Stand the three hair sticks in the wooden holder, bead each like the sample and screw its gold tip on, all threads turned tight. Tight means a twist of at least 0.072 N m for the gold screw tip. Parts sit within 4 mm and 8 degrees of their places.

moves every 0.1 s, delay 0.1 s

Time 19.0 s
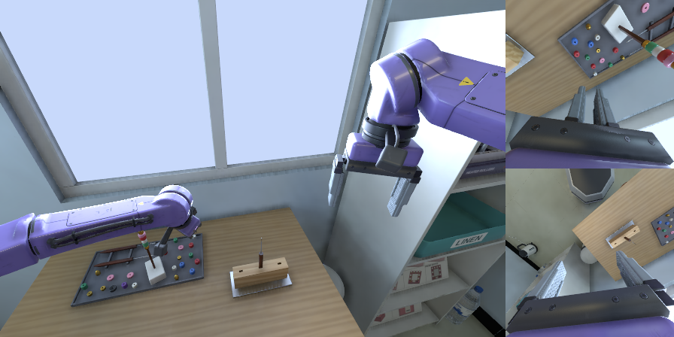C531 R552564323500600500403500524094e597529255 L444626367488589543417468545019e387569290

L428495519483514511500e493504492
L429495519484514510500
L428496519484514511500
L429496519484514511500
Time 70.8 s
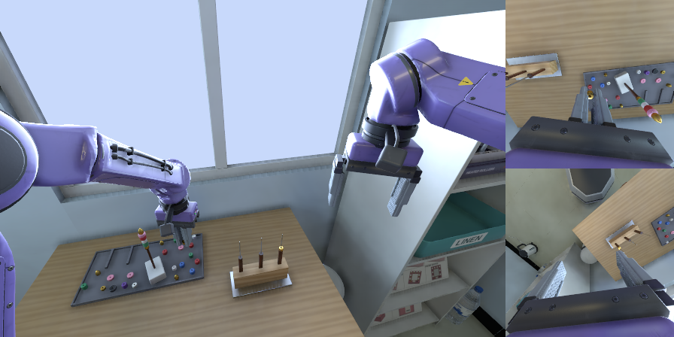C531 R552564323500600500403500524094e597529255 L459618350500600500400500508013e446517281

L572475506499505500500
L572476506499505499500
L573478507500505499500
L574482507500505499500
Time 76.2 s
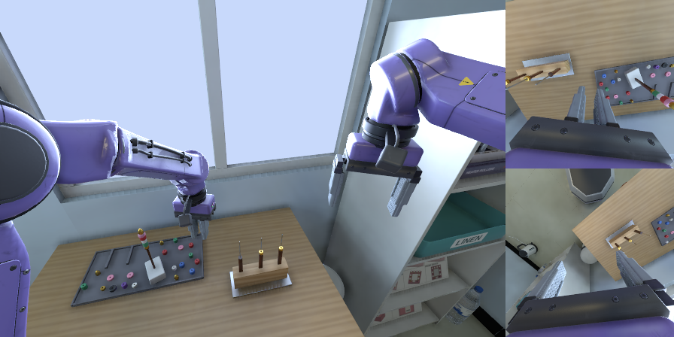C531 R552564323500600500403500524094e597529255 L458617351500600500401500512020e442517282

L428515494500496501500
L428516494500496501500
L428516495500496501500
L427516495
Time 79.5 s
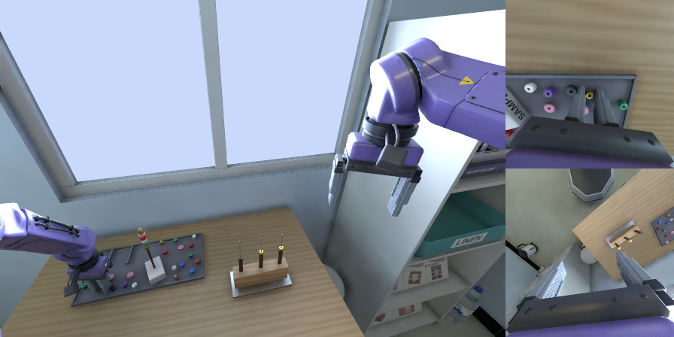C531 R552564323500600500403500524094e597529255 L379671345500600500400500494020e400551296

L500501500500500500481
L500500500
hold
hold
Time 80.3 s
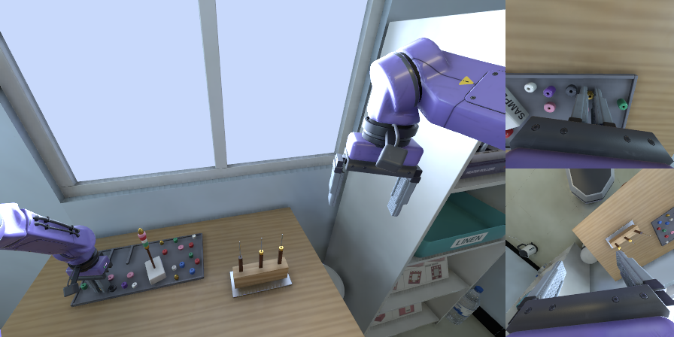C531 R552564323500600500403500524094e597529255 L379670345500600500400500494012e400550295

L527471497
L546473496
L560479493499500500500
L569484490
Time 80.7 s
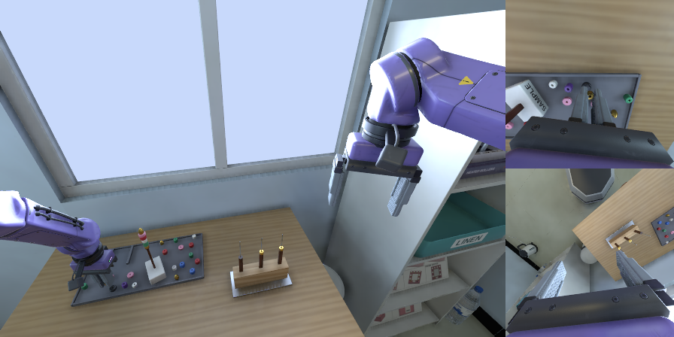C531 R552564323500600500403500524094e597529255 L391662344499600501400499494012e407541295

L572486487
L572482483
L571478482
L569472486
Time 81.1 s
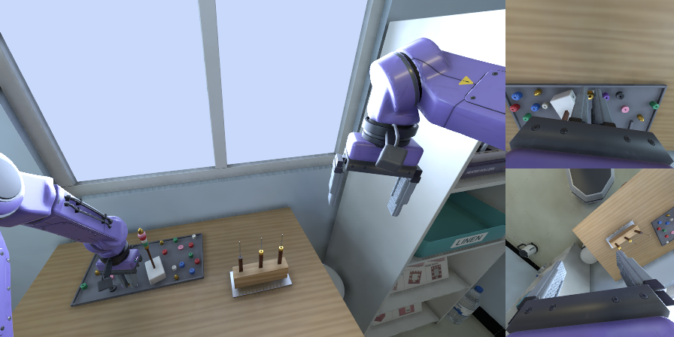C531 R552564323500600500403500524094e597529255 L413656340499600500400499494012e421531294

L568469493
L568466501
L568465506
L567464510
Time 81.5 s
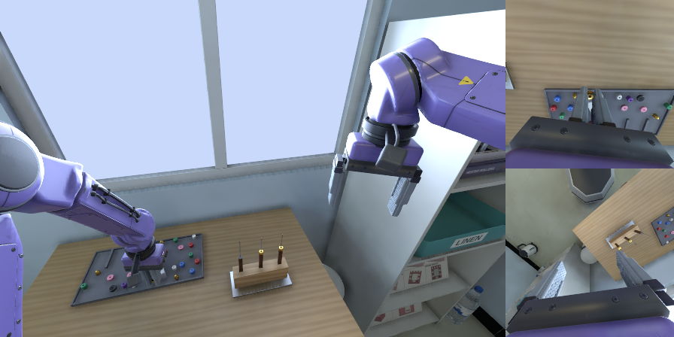C531 R552564323500600500403500524094e597529255 L434646339499600500400499494012e435523290

L567463512
L566463514
L566463514
L566463515
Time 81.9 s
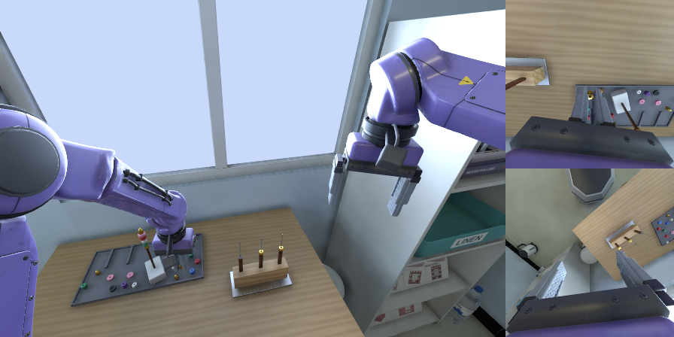C531 R552564323500600500403500524094e597529255 L455635343499600500400499494012e446519285

L566463515500500499500
L566463515
L565463515
L562465514
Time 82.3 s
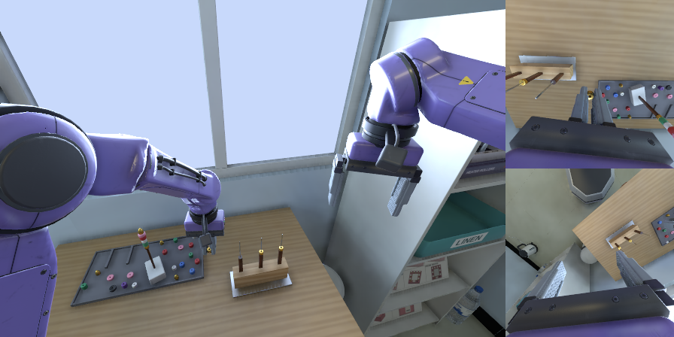C531 R552564323500600500403500524094e597529255 L478622348499600500400499494012e456519283

L557469513
L544482510
L529495506
L515502503
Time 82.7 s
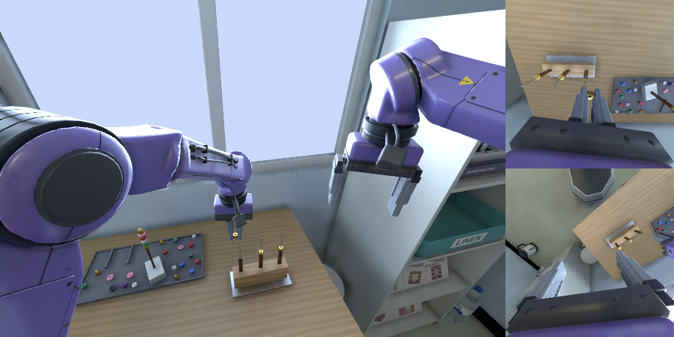C531 R552564323500600500403500524094e596529255 L491616351499600500400499494012e462521283

hold
hold
hold
hold
L498505499
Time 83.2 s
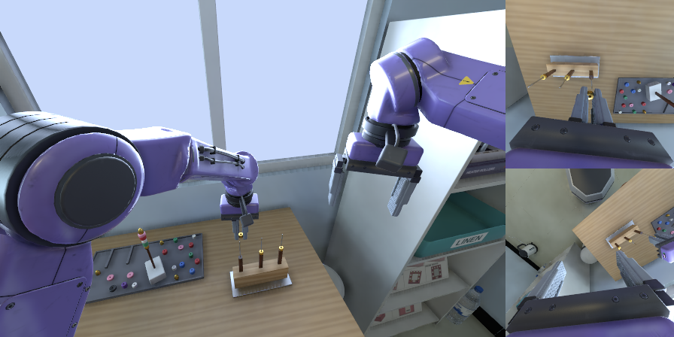C531 R552564323500600500403500524094e597529255 L493616352500600500400500494012e463522284

L496510499
L496514499
L497515499
L499514500
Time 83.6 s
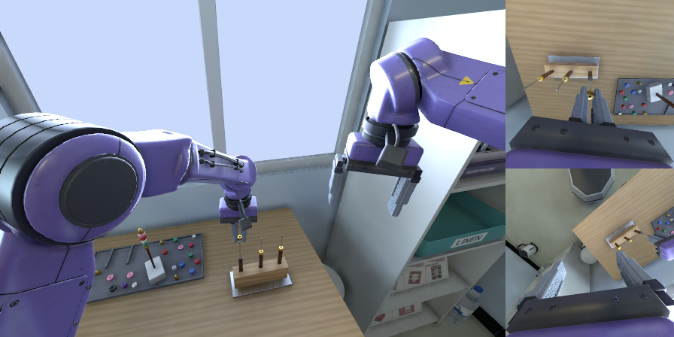C531 R552564323500600500403500524094e597529255 L492620351500600500400500494012e464523285

L499515500
L500520500
L500526499
L501532499
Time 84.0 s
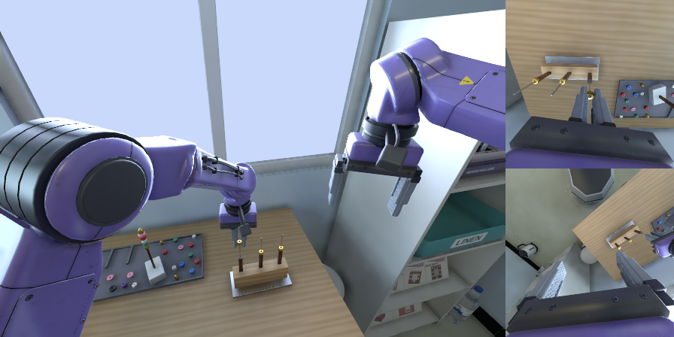C531 R552564323500600500403500524094e597529255 L492626352500600500400500494012e465524287

L501534499
L501531500
L500525500
L500518500
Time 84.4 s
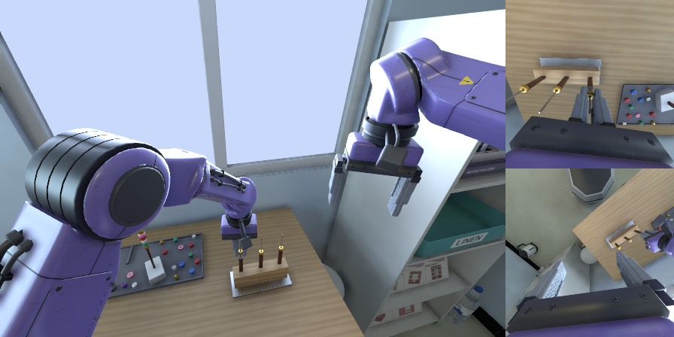C531 R552564323500600500403500524094e597529255 L492636351500600500400500494012e466529291

L500511500
L500506499
hold
hold
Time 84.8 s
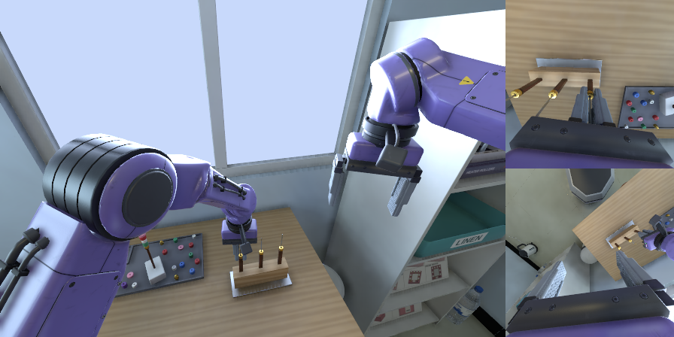C531 R552564323500600500403500524094e597529255 L492639351500600500400500494012e467530292

hold
L500500500500500499511
hold
hold
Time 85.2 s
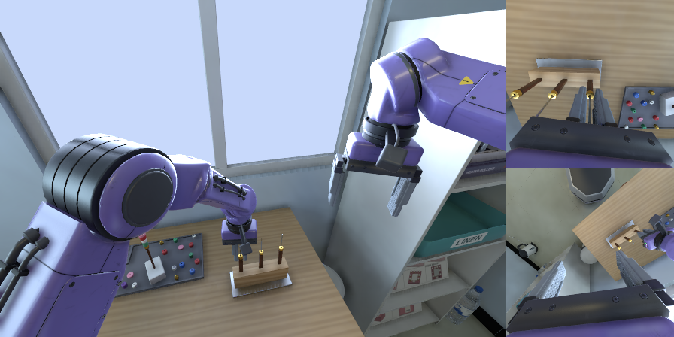C531 R552564323500600500403500524094e597529255 L492639351500600500400500494023e467530292

L500500500500500500500
L500499501
L500495504
L499490508
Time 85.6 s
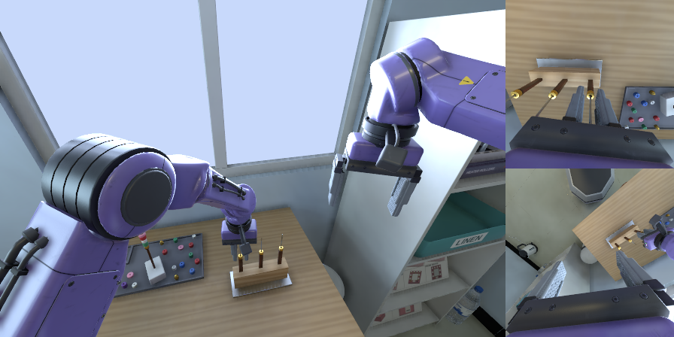C531 R552564323500600500403500524094e597529255 L492639352500600500400500494023e467530292

L498481519500501500500
L495474528500503500500
L482471531500508500500
L466476527500514500500
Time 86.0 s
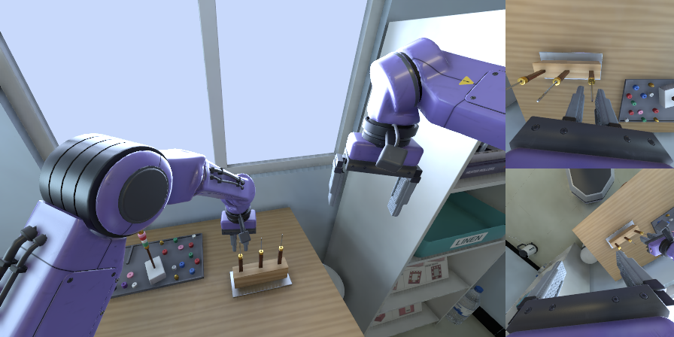C531 R552564323500600500403500524094e597529255 L490632359500600500400500497023e464530294

L450491523500517500500
L440507521500517500500
L436521521500516500500
L437529521500515500500
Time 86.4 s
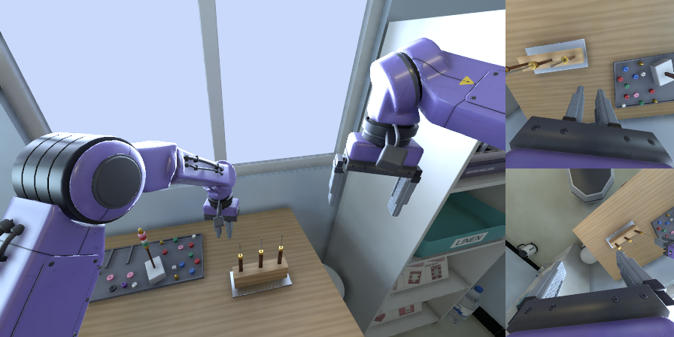C531 R552564323500600500403500524094e597529255 L474631366501600499401501515023e453531298

L438534521501514500500
L440538520501514501500
L442542518501514501500
L448546516500515501500
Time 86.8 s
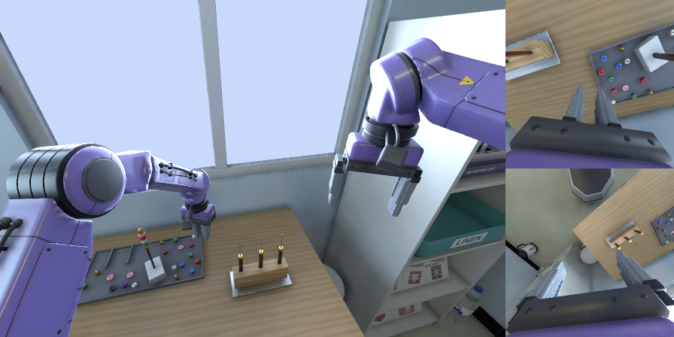C531 R552564323500600500403500524094e597529255 L455642372500600500405501531023e442539305

L460551512500514500500
L473552509500512500500
L486545504501508500500
L495533502
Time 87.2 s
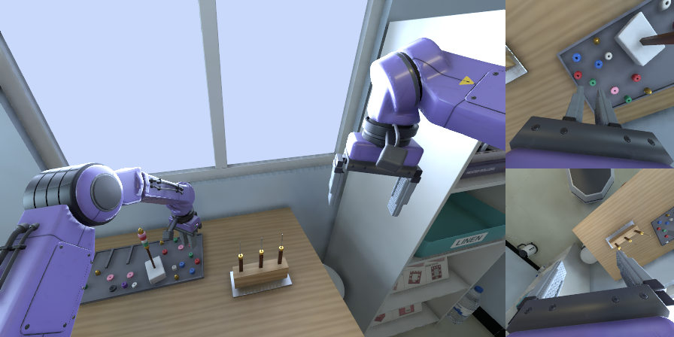C531 R552564323500600500403500524094e597529255 L444658375501600499410501543023e436550311

L499519500
hold
hold
hold
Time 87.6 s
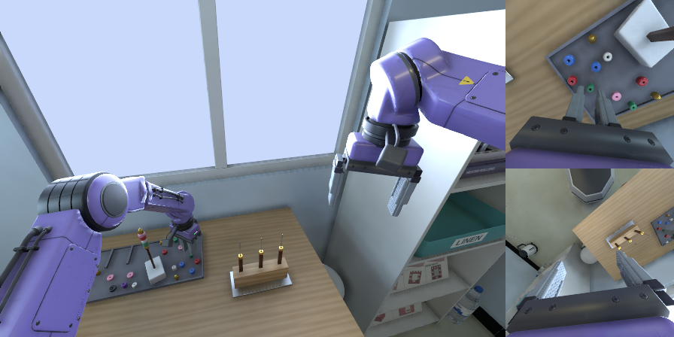C531 R552564323500600500403500524094e597529255 L443663375500600500411500545023e436553312

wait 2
L500504500
L500509500
L499516500
L499519500500500501500
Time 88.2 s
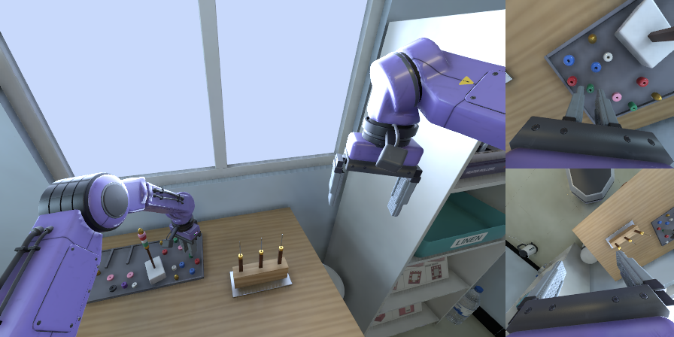C531 R552564323500600500403500524094e597529255 L443665375500600500411500545023e436555313

L499518500
L500513500
hold
L500503500
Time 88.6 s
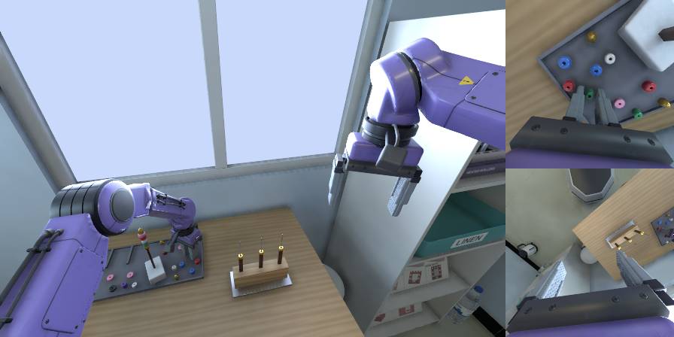C531 R552564323500600500403500524094e597529255 L443670375500600500411500545023e437558314

hold
L500501500
L500501500500500500477
hold
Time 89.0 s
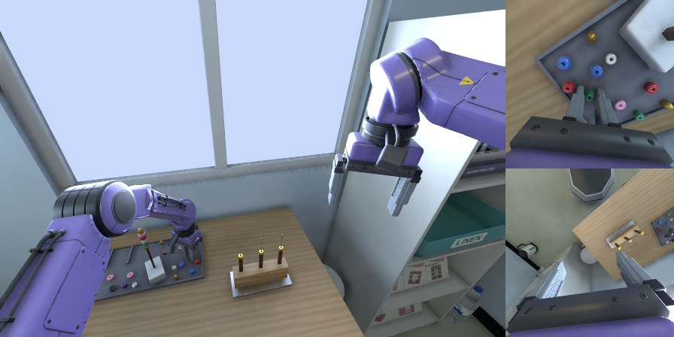C531 R552564323500600500403500524094e597529255 L443671376500600500411500545023e437559314

hold
hold
L500499500
L500494500
L502486500
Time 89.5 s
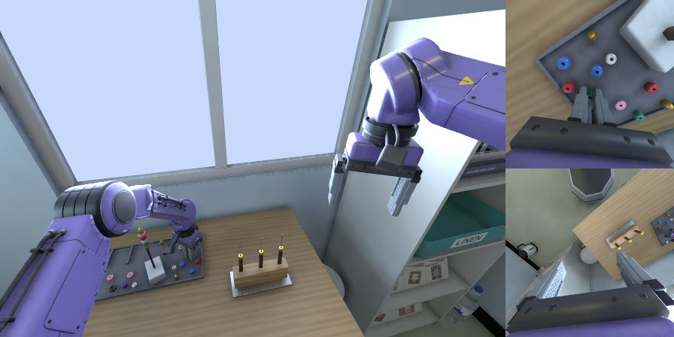C531 R552564323500600500403500524094e597529255 L443670376500600500411500545014e437559314

L510475498500501500500
L521465496500502500500
L538464494500504500500
L552466493500505500500
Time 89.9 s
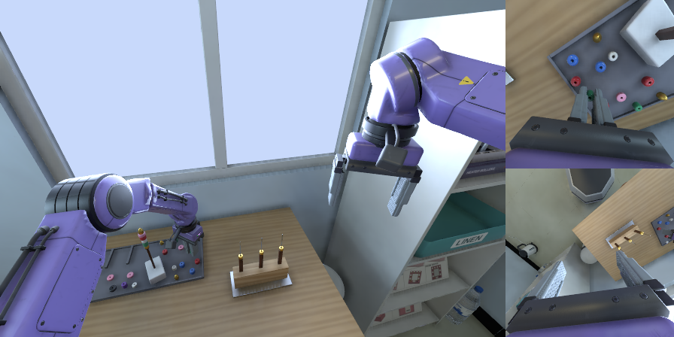C531 R552564323500600500403500524094e597529255 L448661375500600500411499546014e439552312

L562469494499507500500e526482492
L566469495499507500500
L566466498499508500500
L564464500500508499500
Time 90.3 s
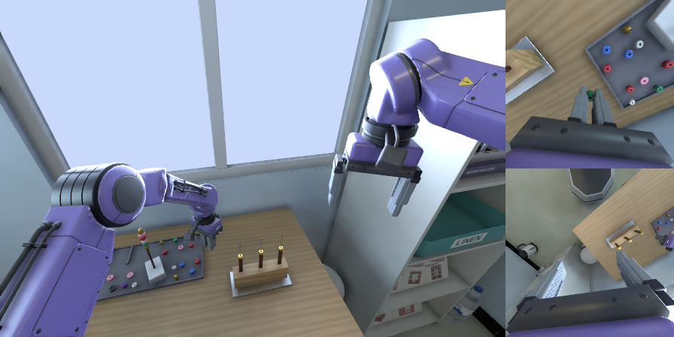C531 R552564323500600500403500524094e597529255 L468652373499600500415500553014e448546309

L563461499500509499500
L561459498500509499500
L560458492500509500500
L560458488500508500500
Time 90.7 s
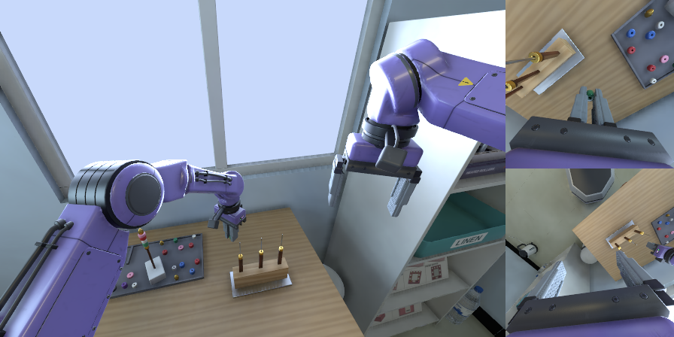C531 R552564323500600500403500524094e597529255 L488639373500600500420500561014e457543306

L559458483500508500500
L558459479500507500500
L557459476500507500500
L556460474499507500500
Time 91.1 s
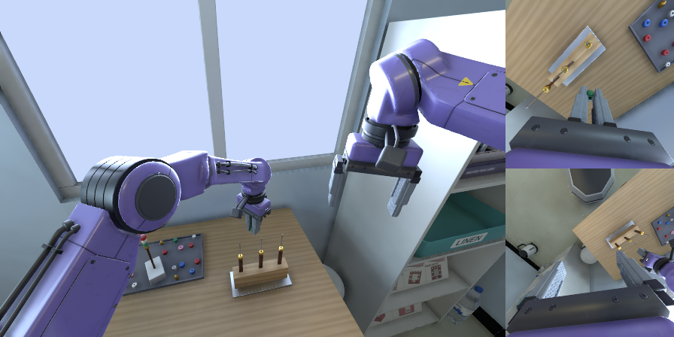C531 R552564323500600500403500524094e597529255 L506626367499600500426499567014e465539301

L553462474499507499500
L547468476499506500500
L536481481500505499500
L523494487500503500500
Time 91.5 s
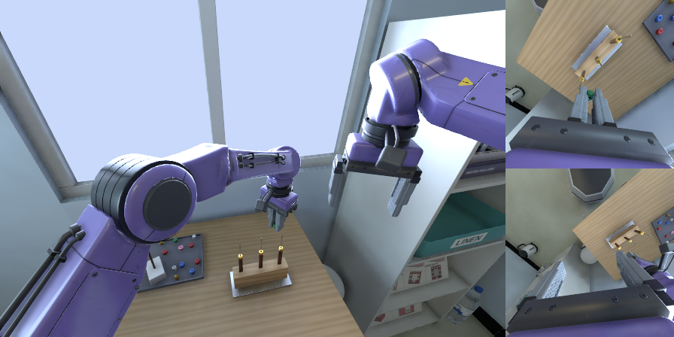C531 R552564323500600500403500524094e597529255 L522615360500600500430500572014e472537297

L511502493
hold
hold
hold
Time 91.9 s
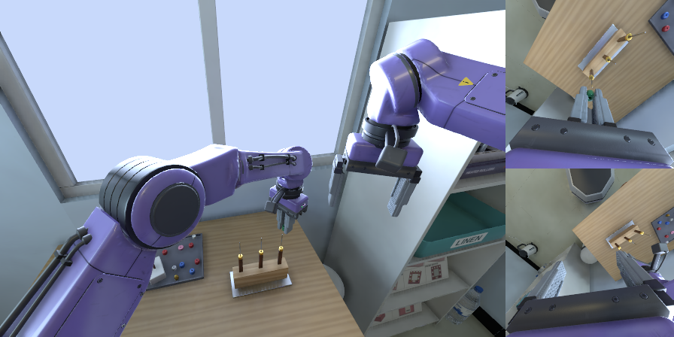C531 R552564323500600500403500524094e597529255 L525616358500600500431500573014e473538296

L500500500
hold
L499503501
L497509501
L495514502500500499500
L496516501
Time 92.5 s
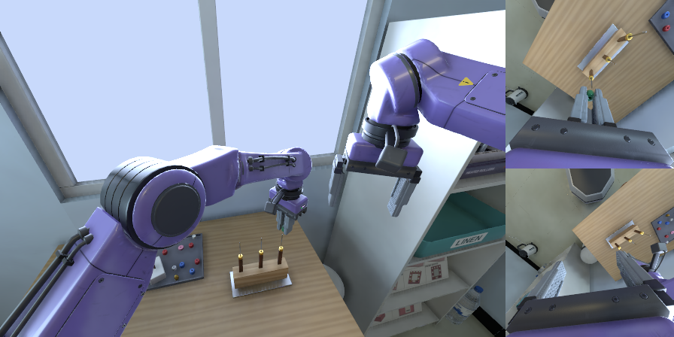C531 R552564323500600500403500524094e597529255 L524618358500600500431500573014e473538297

L497516501
L499517500
L500521500
L501529499
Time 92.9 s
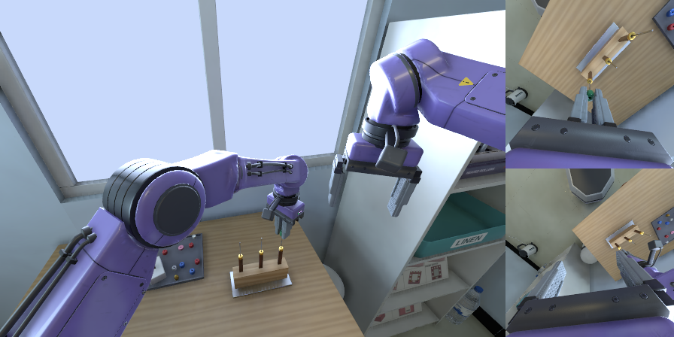C531 R552564323500600500403500524094e597529255 L523623359501600500431501573014e473540298

L501533499
L501533499
L500527500
L500519500
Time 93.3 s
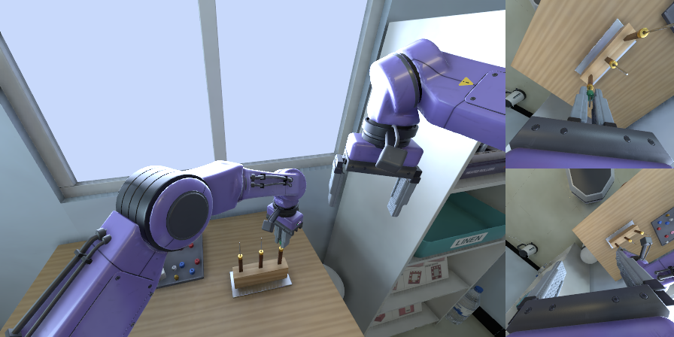C531 R552564323500600500403500524094e597529255 L524634358500600500431501573014e475544300

L500511500
hold
hold
hold
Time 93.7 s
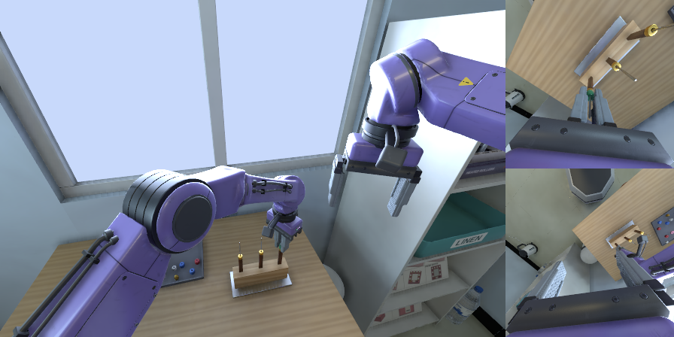C531 R552564323500600500403500524094e597529255 L524636358501600500431501573014e475545300

L500500500500500500511
hold
hold
hold
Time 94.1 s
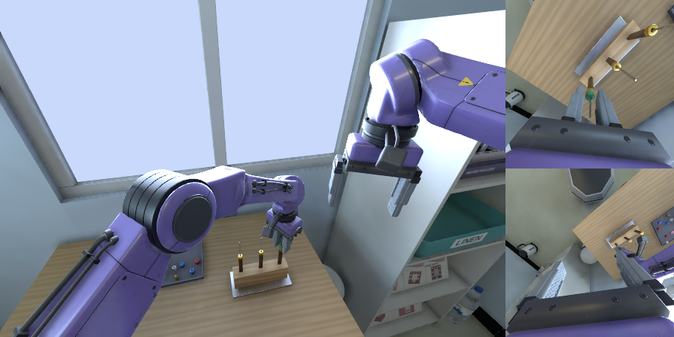C531 R552564323500600500403500524094e597529255 L524636358501600500431501573025e475545300

L500499499
L500493499
L500484500
L500468500
L499453500
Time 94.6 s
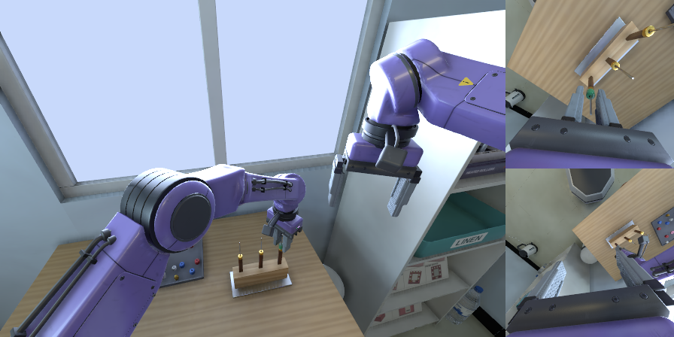C531 R552564323500600500403500524094e597529255 L524632358501600500431500573025e475543299

L494442502
L486439504
L468456511
L450478517
